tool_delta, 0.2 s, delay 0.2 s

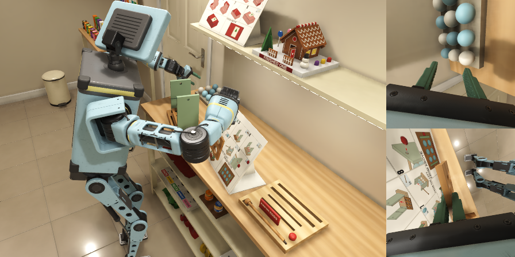R 118 782 1051, -16 98 7, -94 -13 -31, 9. L 29 870 1777, 76 58 29, -62 78 6, 53. Base. Camera 999, 1 58 81, 100 -1 0

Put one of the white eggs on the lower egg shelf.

R500500500500500500491 L497506514458512518500 B500500500
